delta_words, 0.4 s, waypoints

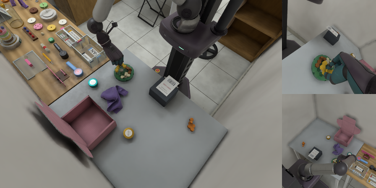R -104 753 565, 3 100 -3, 75 -4 -66, 3, tips 16 34 124, 16 58 126, 6 45 62, -10 43 56, -22 42 51. Base. Camera 823, 3 90 43, 100 -4 0

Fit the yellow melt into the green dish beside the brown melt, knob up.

R down 12 ccw 4 close 3t501514496i503485495m500500500r500500500l500500500
